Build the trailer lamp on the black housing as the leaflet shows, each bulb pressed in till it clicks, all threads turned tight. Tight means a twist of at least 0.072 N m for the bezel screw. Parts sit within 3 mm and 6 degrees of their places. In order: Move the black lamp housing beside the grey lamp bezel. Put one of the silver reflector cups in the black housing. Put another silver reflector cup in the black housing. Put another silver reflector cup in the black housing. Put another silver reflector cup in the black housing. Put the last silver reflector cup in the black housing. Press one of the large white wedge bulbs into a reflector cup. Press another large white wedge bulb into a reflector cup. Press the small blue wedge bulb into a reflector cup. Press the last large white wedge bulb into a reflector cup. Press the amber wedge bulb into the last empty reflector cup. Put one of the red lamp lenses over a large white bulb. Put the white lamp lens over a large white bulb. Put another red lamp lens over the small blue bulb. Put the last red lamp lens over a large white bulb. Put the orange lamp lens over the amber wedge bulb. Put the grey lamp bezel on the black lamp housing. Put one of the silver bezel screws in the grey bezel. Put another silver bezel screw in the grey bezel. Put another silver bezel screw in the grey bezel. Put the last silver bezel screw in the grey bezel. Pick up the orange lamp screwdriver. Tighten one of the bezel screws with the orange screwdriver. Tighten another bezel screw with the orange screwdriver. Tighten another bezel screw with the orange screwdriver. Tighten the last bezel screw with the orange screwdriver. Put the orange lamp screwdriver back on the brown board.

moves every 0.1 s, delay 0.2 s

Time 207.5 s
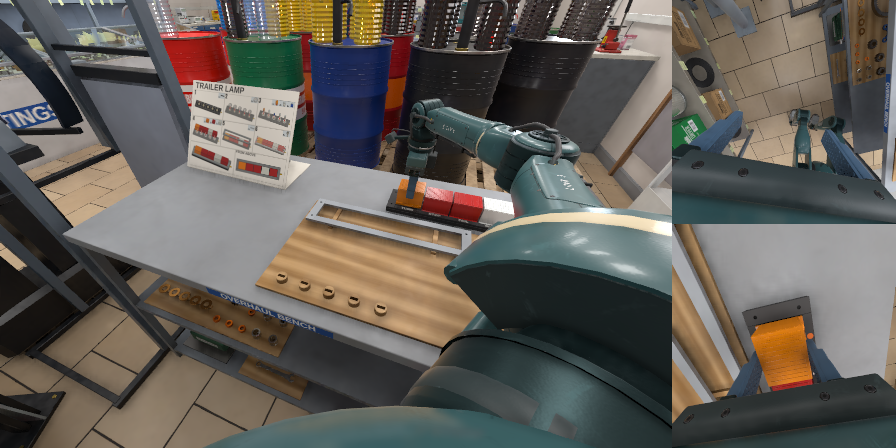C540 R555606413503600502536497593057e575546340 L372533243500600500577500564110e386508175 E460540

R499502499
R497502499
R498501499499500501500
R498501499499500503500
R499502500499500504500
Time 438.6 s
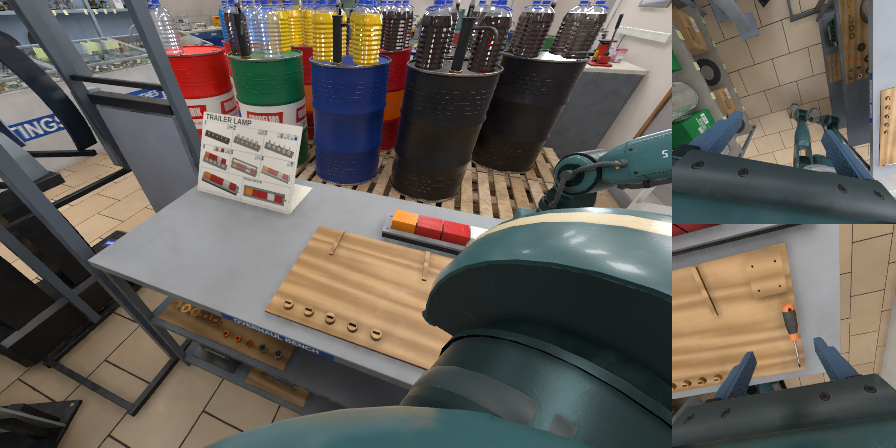C540 R593601335500600498594500467080e605497280 L372533244500600500577500564110e386508175 E460540

hold
hold
hold
hold
hold
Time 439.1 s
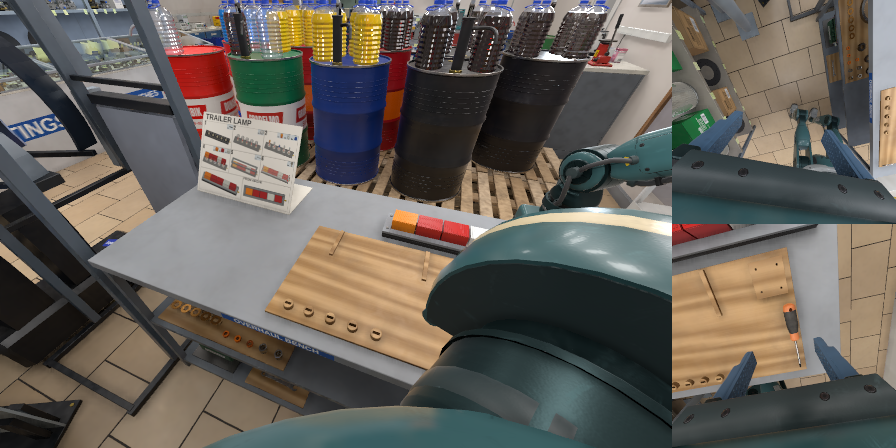C540 R593600335500600500594500467080e605496280 L372533243500600500577500564110e386508175 E460540

hold
hold
hold
hold
hold
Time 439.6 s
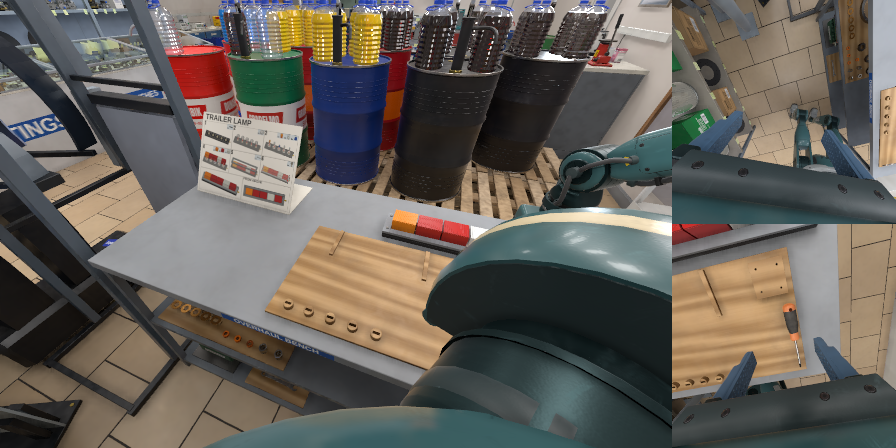C540 R593600335500600499594500467080e605496280 L372533243500600500577500564110e386508175 E460540

done
